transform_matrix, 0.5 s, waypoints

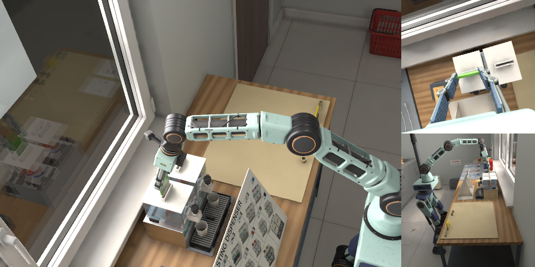R 742 126 342, 29 0 -96, 0 -100 0, 59. Base. Camera 204 891 1583, 29 -59 -75, -93 -36 -8
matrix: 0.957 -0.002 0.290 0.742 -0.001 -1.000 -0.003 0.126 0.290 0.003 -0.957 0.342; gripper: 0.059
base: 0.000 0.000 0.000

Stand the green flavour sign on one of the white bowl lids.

matrix: 0.956 -0.001 0.294 0.742 -0.001 -1.000 0.000 0.125 0.294 0.000 -0.956 0.336; gripper: 0.049
